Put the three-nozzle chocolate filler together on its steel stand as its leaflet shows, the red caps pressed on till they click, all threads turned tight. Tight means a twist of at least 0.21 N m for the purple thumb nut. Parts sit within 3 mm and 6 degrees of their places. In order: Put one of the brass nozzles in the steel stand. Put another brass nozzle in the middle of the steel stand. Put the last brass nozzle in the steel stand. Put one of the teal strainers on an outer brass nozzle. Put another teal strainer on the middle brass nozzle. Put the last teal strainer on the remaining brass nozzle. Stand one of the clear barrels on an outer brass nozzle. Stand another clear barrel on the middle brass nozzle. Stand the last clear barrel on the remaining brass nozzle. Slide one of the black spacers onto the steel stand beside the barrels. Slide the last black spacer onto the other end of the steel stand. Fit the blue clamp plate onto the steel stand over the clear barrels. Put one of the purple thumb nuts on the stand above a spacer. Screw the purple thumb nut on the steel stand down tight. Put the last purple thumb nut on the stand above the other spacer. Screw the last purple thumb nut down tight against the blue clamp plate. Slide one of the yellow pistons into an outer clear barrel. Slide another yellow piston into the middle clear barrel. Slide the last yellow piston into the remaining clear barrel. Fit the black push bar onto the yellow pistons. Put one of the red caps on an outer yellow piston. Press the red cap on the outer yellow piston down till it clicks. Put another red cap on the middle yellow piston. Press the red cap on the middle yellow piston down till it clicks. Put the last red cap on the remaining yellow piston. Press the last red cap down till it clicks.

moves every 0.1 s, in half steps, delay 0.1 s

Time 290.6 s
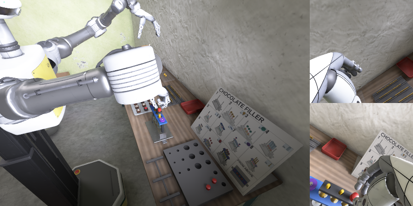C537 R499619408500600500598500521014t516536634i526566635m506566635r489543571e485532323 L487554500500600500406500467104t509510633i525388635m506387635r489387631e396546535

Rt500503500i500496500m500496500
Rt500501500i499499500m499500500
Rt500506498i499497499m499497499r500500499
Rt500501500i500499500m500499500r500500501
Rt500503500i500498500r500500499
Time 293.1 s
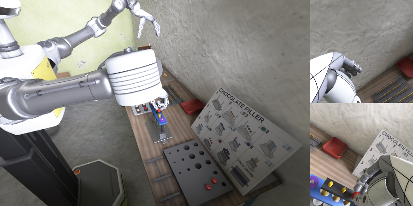C537 R498621408500600500598500521005t517540634i526561635m508562635r489543571e485534324 L486554500500600500406500467104t509510633i525388635m506387635r489387631e397546535

R501508497
Rm499498499
hold
Rt500501501
hold
Rm500498500
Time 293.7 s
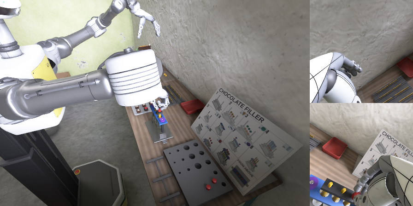C537 R499621408500600500598500521005t517540634i525561636m507561635r489543571e485534324 L486554500500600500406500467104t509510633i525388635m506387635r489387631e397546535

R499510496499500506500t500501500e501502504
R502510496498500511500
R505510497499500516500i500500499
R505510497498500518500t500501499
R504510495499500516500
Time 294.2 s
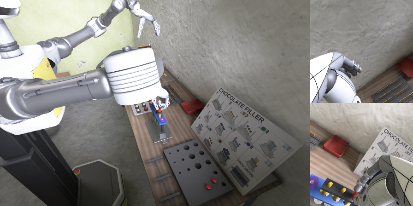C537 R499621408494600500598506521005t517540635i525561636m507561635r489543571e485533324 L486554500500600500406500467104t509510633i525388635m506387635r489387631e397546535

hold
hold
hold
hold
R498512497499500503500i500500501
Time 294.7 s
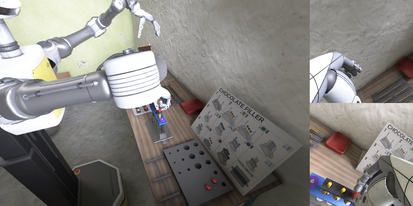C537 R499622408488599499597512521005t517539635i525561635m507560635r489543571e485534322 L486554500500600500406500467104t509510633i525388635m506387635r489387631e397546535

R499514496t501503499
R499518496499500506500
R499522496
R499524496498500504500i500499500
R500526493t501504500
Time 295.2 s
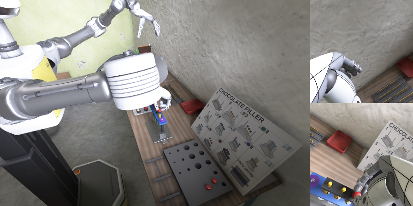C537 R499622408485599499597515521006t517539634i526562636m507561635r489543571e485535322 L486554500500600500406500467104t509510633i525388635m506387635r489387631e397546535

R500526493t500503499i500497499
R500528493t501508498i499495498m500496498r500500499
Rt501507498r500500497
R500528493m500497499
Rt501507499r500500497
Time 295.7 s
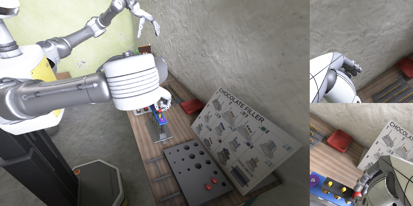C537 R500623408484599499596516521006t516538634i526561635m507560635r489543569e485535322 L486554500500600500406500467104t509510633i525388635m506387635r489387631e397546535

hold
Rr500501499
R498520494
R498512494t501508498
R498504497
R496498498t500506499i499497499m500498499
R496496498t500502500i500499500m500499500
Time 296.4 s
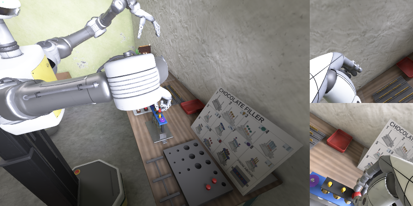C537 R500622408484599498596516521006t517538634i526561635m507560635r489544567e485535322 L487554500500600500406500467104t509510633i525388635m506387635r489387631e397546535

R496494498501500497500t500499500i500500499m500501500
R493494497502500489500i500500499
R491496497502500482500t500498500i500501500
R489498498503500479500m500502500
R492498498503500479500t499496500i500504501m500504500
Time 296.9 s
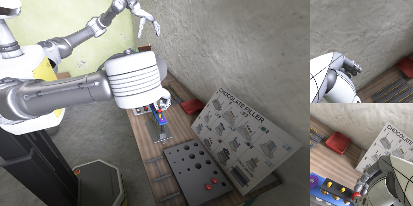C537 R499622408490600499597510521008t516537634i526561635m507561635r489544567e485534323 L487554500500600500406500467104t509510633i525388635m506387635r489387631e396546535

R494498499503500486500t499495500i500506500m500507500r500500502
R497500499t499497500r500499503
R499506498r500499503
R499512498
R499512498r500500501
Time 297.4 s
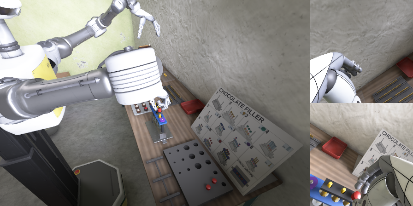C537 R499622408500600500598500521020t516532634i526568635m507568635r489544570e485533324 L487554500500600500406500467104t509510633i525388635m506387635r489387631e396546535

R499510498r500500501
hold
hold
hold
Rt501503500i499496500m500496500
Rt501505500i499495500m500495500
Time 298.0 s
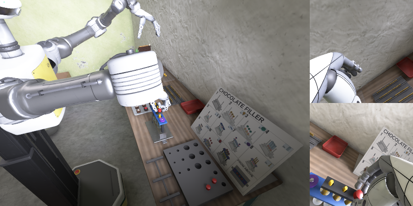C537 R499624408500600500598500521020t516532634i526568636m507569635r489543571e486535325 L487554500500600500406500467104t509510633i525388635m506387635r489387631e396546535

Ri500494500m500495500
Rt501504500i500494500m500495500
Rt500499500i500499500m500494500
Rt500503499i499497499m500499499
Rt501510497i499496498m500498498r500500499
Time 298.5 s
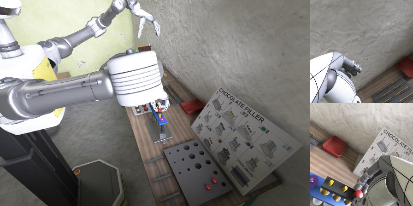C537 R499624408500600500598500521012t516535635i526563636m507562636r489543571e486535325 L487554500500600500406500467104t509510633i525388635m506387635r489387631e396546535

Rt502516495i499494497m500497497r500500497
Rt501512497i499495498
Rt501510497i499494498r500500497
R496498498t501510497i499493498r500500497
Rt501510497r500500497
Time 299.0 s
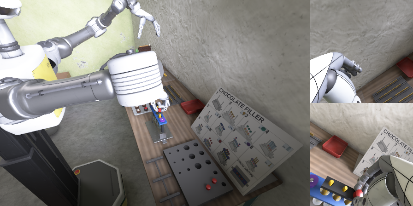C537 R499624408500600500598500521010t516537634i526563635m507562635r489543568e486535325 L487554500500600500406500467104t509510633i525388635m506387635r489387631e396546535

hold
Rt501510497r500501497
hold
R499496498
R497492499t501510497r500501497
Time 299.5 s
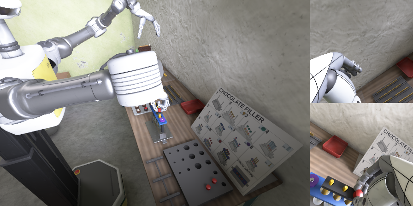C537 R499624408500600500598500521010t516537634i526563636m507562635r489544564e486535325 L487554500500600500406500467104t509510633i525388635m506387635r489387631e396546535

R497488499t501511497
R497490499t501511497
R499494498t501511497i498493498r500502499
Rt501512497
Rt501512496m499495498
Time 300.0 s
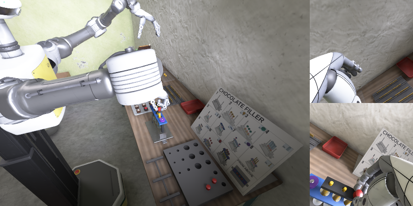C537 R499622408500600500598500521010t516537634i526563636m507562635r489545561e485534325 L487554500500600500406500467104t509510633i525388635m506387635r489387631e396546535

Rt501512496
Rt501512496i498492497
Rt501512496
Rt501513496
R498502497t501513496
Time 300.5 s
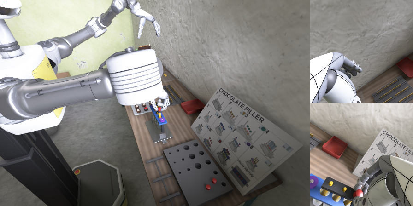C537 R499622408500600500598500521009t516537634i526563636m506562635r489547560e485534325 L487554500500600500406500467104t509510633i525388635m506387635r489387631e396546535

R498506497t501514496
R499508498t501514496i499491497
R499506498t500508498i499495499m500498499
Rt500501500i500499500m500499500
Rt500499500i499500500m500501500
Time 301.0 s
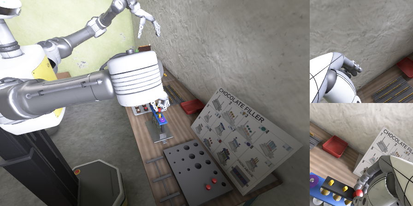C537 R499624408500600500598500521009t516537634i526563636m506562635r489547560e486535325 L487554500500600500406500467104t509510633i525388635m506387635r489387631e396546535

Rt500499500i500501500
Rm500501500
Rt500499500i500502500m500502500
Rt499496499i499505499m500505500
R497498499m500506500
Ri500504500r500499503
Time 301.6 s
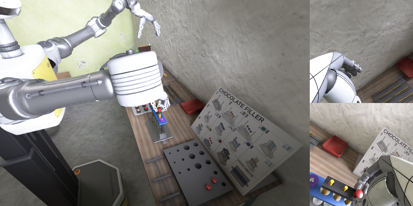C537 R499624408500600500598500521015t516534634i526566636m506565635r489547560e486535325 L487554500500600500406500467104t509510633i525388635m506387635r489387631e396546535

Rt500499500r500499505
R498492497t500497500i500503500m500504500r500499506
R501478494t499497501i500503500r500499506
R509472484r500499505
R522476468500502500500r500498504
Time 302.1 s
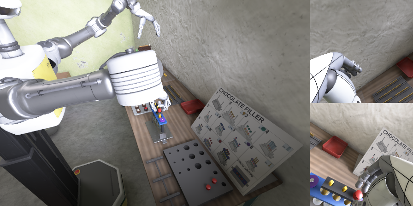C537 R499623408500600500598500521025t515530634i525571636m506571635r489546566e485534324 L487554500500600500406500467104t509510633i525388635m506387635r489387631e396546535

R536490446500504500500r500498503e488492450
R553504425500506500500e484498434
R562516414500506500500
R564524410500506500500
R564530410500506500500
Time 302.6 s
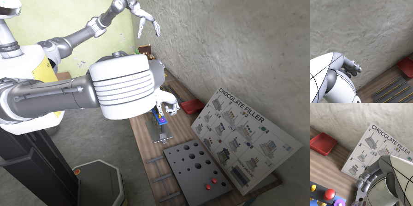C537 R509621394500600500598500518029t515528635i526573636m506573635r489543571e481532310 L487554500500600500406500467104t509510633i525388635m506387635r489387631e396546535

R564532413500506500500
R562534414502508499500
R562536414501508497500
R562538414499506498500e487518467
R562540417499506498500
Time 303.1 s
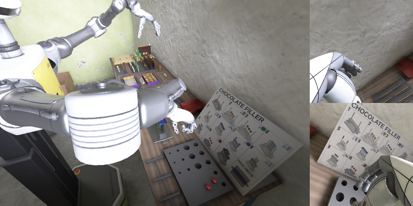C537 R526630372500600500599500512029t515528635i526573636m506573635r489543571e476538294 L487554500500600500406500467104t509510633i525388635m506387635r489387631e396546535

R560542418500506500500
R559544416500506500500
R559546416502506499500
R558548419501506497500
R556548423501506497500
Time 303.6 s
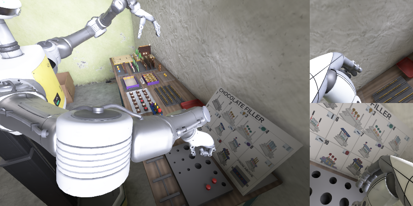C537 R540640352499600500600501508029t515528635i526573636m506573635r489543571e473543288 L487554500500600500406500467104t509510633i525388635m506387635r489387631e396546535

R552548431499506498500
R543546442
R529540461501504497500e512528514
R514528478
hold
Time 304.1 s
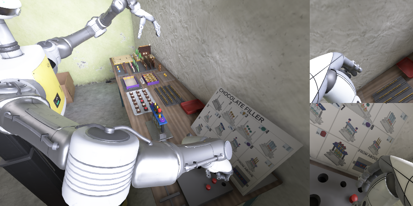C537 R554654333500600500600500503029t515528635i526573636m506573635r489543571e474552287 L487554500500600500406500467104t509510633i525388635m506387635r489387631e396546535

R497502499
R497498502500500500500
hold
hold
hold
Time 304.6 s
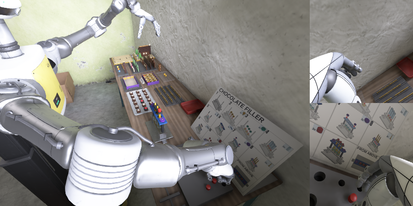C537 R555656332500600500600500502029t515528635i526573636m506573635r489543571e475553288 L487554500500600500406500467104t509510633i525388635m506387635r489387631e396546535

hold
hold
R495496503
hold
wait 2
R497504502
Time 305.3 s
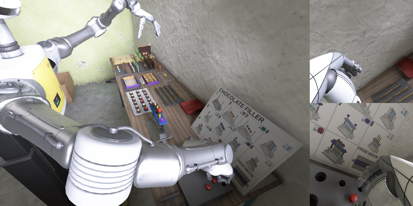C537 R554656333500600500600500502029t515528635i526573636m506573635r489543571e475552288 L487554500500600500406500467104t509510633i525388635m506387635r489387631e396546535

R497512502
R497518502
R498520501
R498516501
R497510499
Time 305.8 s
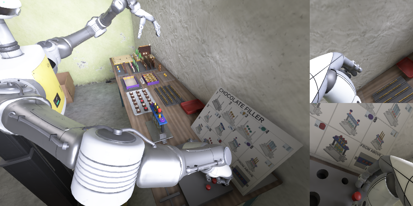C537 R554660333500600500600500502029t515528635i526573636m506573635r489543571e475555289 L487554500500600500406500467104t509510633i525388635m506387635r489387631e396546535

hold
R496500501
hold
Rt501505500i500495500m500497501
Rt501506500i500494500m500496501
Rt501506500i500494500m500495500
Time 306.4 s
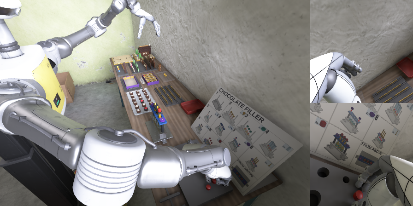C537 R554661333500600500600500502027t515529635i526572636m506572635r489543571e476556289 L487554500500600500406500467104t509510633i525388635m506387635r489387631e396546535

Rt501505500i500494500m500494500
Rt501505500i500494500m500494500
Rt501505500i500494500m500495500
Rt500501500i500497500m500494500
Rt501506498i499497498m500498498
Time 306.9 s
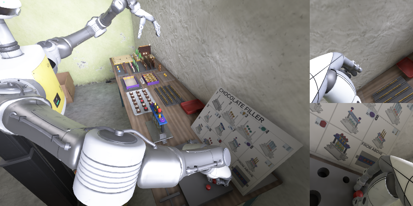C537 R554661333500600500600500502012t516536635i526563636m506564636r489543571e476556289 L487554500500600500406500467104t509510633i525388635m506387635r489387631e396546535

Rt501513496i499494497m500495497r500501497
Rt502520493i498492497m500494496r500500497
Rt502519493i498491497m500492496r500500497
R497496499t502517494r500500497
R493484505t501516494i498490496r500500497
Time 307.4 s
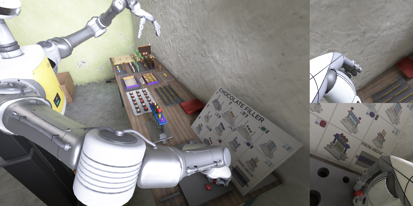C537 R554661333500600500600500502009t517538634i526563636m507564635r489543568e476556289 L487554500500600500406500467104t509510633i525388635m506387635r489387631e396546535

R487466516t501516495r500500497
R473448535500498500500t501516495r500500497
R458438555500496500500t501517494i498491497r500501497
R445436572500494500500t501517494m499492497r500501497
R441440579500494500500t501517494
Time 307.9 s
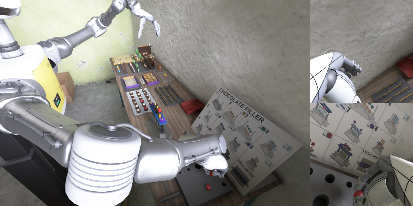C537 R550652339500600500600500504009t516537634i526562635m507563635r489544564e474550288 L487554500500600500406500467104t509510633i525388635m506387635r489387631e396546535

R438444583498494501500t501517494r500501498
R438448586498494501500t501517495e511472526
R436450587499494503500t501517495r500501499e515470536
R435452586501494502500t501517495r499501499
R435454586500494500500t501517494
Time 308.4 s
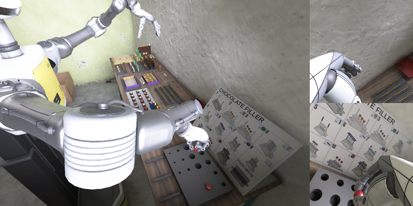C537 R535639360501600500600499509009t516538634i526563636m506563635r489545561e475542291 L487554500500600500406500467104t509510633i525388635m506387635r489387631e396546535

R435456586500494500500t501517494
R436456587498494501500t501516494
R435458586499494503500t501516494
R435458588501494502500t501516494
R433460587501494502500t501516495i498490497e520478571
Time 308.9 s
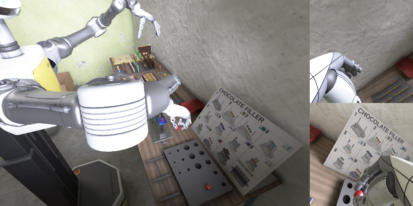C537 R520627382500600500599500514009t516538634i526563636m506563635r488546560e479536302 L487554500500600500406500467104t509510633i525388635m506387635r489387631e396546535

R435460588500494500500t500516495
R436462587500494500500t500516495
R437468585500494500500t500517494
R439472578500494500500t500517494
R449480564t500517494m500493497
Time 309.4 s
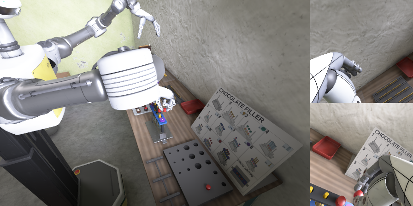C537 R504618405500600500598500519009t516538634i526562636m506563635r488546560e484531321 L487554500500600500406500467104t509510633i525388635m506387635r489387631e396546535

R464490546501496502500t500517494
R479496526t500517494
R490498510t500517494
Rt500517494
Rt500517494
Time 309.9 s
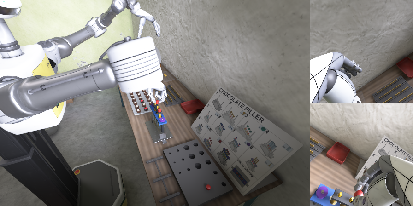C537 R496616416500600500598500521009t516538634i526562636m506563635r488546560e485530332 L487554501500600500406500467104t509510633i525388635m506387635r489387631e396546535

Rt500517494
Rt500517494
Rt500517494
R501500494t500517494
Rt500517494
Rt499517494
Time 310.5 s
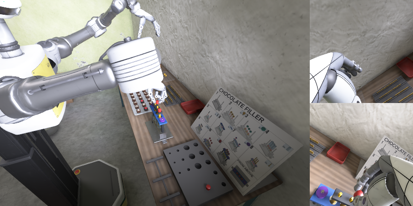C537 R496616416500600500598500521009t516538634i526562636m506563635r488546560e485530331 L487554501500600500406500467104t509510633i525388635m506387635r489387631e396546535

Rt499516494
Rt499516494
R498500497t499516494
R498508497501500497500t499517495
R499516498504500495500t499517495
R497518499507500495500t499516495
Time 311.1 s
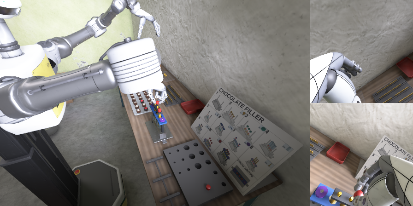C537 R496616416500600500598500521009t516538634i526562636m506563635r488546560e485531331 L487554500500600500406500467104t509510633i525388635m506387635r489387631e396546535

R496518498505500497500t499517494
R496516498503500498500t499517494
R499514498t499517494
R499512498t499516494
R499510498t499516494
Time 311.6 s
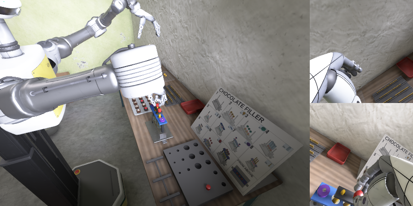C537 R496621416503600504598496521009t516538634i526562636m506563635r488546560e486534331 L487554500500600500406500467104t509510633i525388635m506387635r489387631e396546535

R498506497t499516494
Rt499516494
Rt498516494
Rt498516494
Rt499513496i499492497m500494498
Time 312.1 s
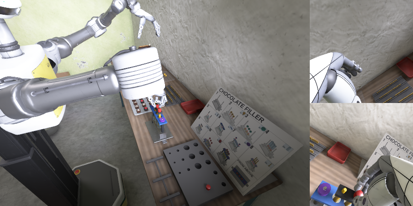C537 R496623416503600504598496521009t516538634i526562636m506563635r488546560e487535332 L487554500500600500406500467104t509510633i525388635m506387635r489387631e396546535

Rt499505499i500497499m500498499
Rt500499500i500501500m500501500
hold
Ri499501500m500501500
Rt500500499i499501500m500501500
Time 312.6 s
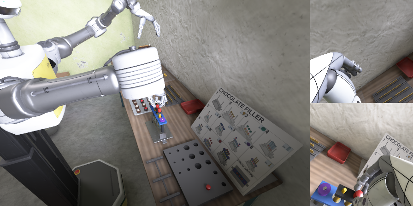C537 R496623416503600504598496521012t516536634i526564636m506565636r488546560e487535332 L487554500500600500406500467104t509510633i525388635m506387635r489387631e396546535

Rt500498500i500503500m500503500
Rt499495500i500507500m500506500r500499503
Ri500506499r500499506
Rt500497500i500503499m501502499r500499507
Rm501500500r501499506
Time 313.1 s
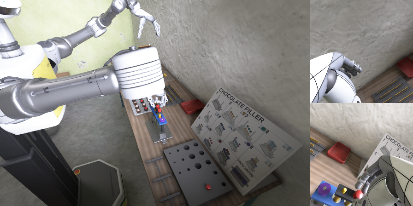C537 R496623416503600504598496521020t516533634i526569636m506569636r488546562e487535332 L487554500500600500406500467104t509510633i525388635m506387635r489387631e396546535

R499494498498500501500r501499505
R499488498497500502500
R499482498497500502500r500499502
R499480498497500502500e495482503
R501482497497500502500r500500501e495484503
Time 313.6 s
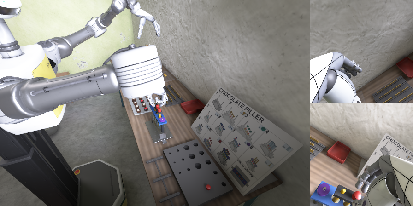C537 R496621416502600502598498521023t515531634i526570635m507570636r489544570e486534332 L487554500500600500406500467104t509510633i525388635m506387635r489387631e396546535

R501486497497500502500
hold
hold
hold
Rt500502500i500498500m500496499
Rt501504501i500496501m500494500
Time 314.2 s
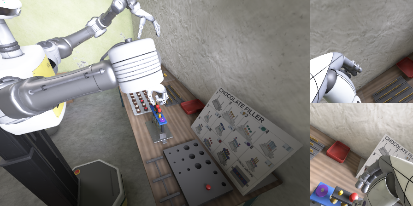C537 R496619416500600500598500521023t515531634i526570635m507570636r489544571e485531332 L487554500500600500406500467104t509510633i525388635m506387635r489387631e396546535

hold
Rt501504500i500495500m500495500
Rt501506500i500493500m500496500
Rt500505499i500496499m500498499
Rt502519493i498490496m499491496r500500498
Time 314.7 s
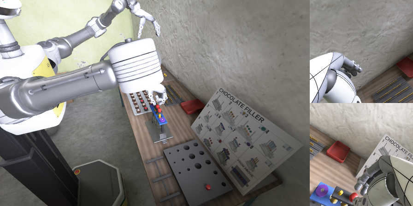C537 R496619416500600500598500521010t516537634i526564636m507562635r489544571e485531332 L487554500500600500406500467104t509510633i525388635m506387635r489387631e396546535

Rt500501500i500499500m500499500r500499500
Rt500507498i499496499m500497499r500500499
Rt500509496i499494498m500497498r500500497
Rt499496501i501502500m500502501r500500501
Ri501503501
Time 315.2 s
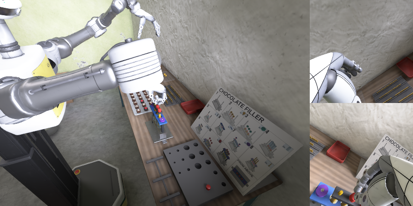C537 R496619416500600500598500521000t518547632i525558634m507557633r489544570e485531332 L487554500500600500406500467104t509510633i525388635m506387635r489387631e396546535

hold
R499500498
R497506499t500499501
R497512499
R497512499
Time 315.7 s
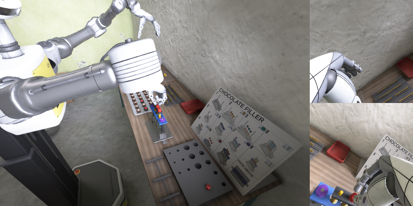C537 R496619416500600500598500521004t517540634i526561635m507560635r489543571e486531332 L487554500500600500406500467104t509510633i525388635m506387635r489387631e396546535

R499510498
R498510497
R497510495
hold
hold
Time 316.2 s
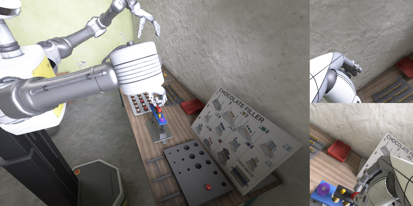C537 R496621416500600500598499521004t517541634i526561635m507561635r489543571e486533333 L486554500500600500406500467104t509510633i525388635m506387635r489387631e396546535

R501506497
hold
hold
R499510496498500501500
R499514496498500504500
R501518494498500504500m500499500
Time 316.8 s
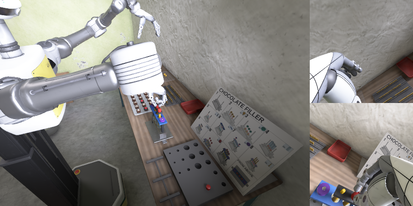C537 R496621416500600500598500521004t517541634i526561635m507561635r489543571e486533333 L486554500500600500406500467104t509510633i525388635m506387635r489387631e397546535

R501522494498500504500t500499500
R500526493498500504500
R500528493
R502530492
R502532492t500506498i499497499m500497499r500500499
